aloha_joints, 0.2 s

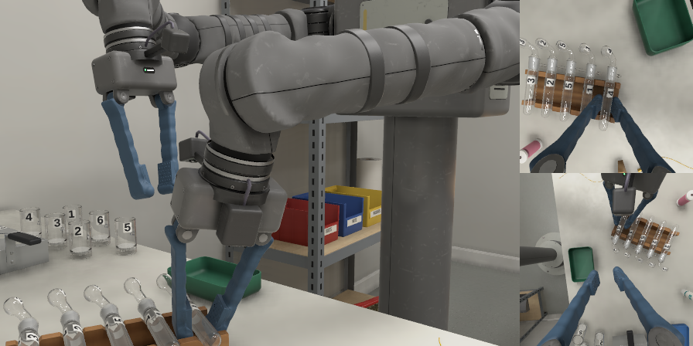R joints 83 17 -78 63 -125 106 -84, 651 -54 161, -1 21 -98, 99 11 2, 28. L joints 76 11 -83 38 -111 86 -118, 709 88 39, 3 -30 -96, -90 41 -16, 16. Camera 1039 463 267, -74 -65 -14, -66 75 -1
[1.327, 0.199, -1.456, 0.670, -1.945, 1.508, -2.051, 0.13, 1.443, 0.300, -1.357, 1.108, -2.187, 1.845, -1.472, 0.23]

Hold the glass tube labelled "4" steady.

[1.339, 0.208, -1.458, 0.688, -1.946, 1.519, -2.043, 0.00, 1.439, 0.296, -1.350, 1.103, -2.188, 1.843, -1.448, 0.23]
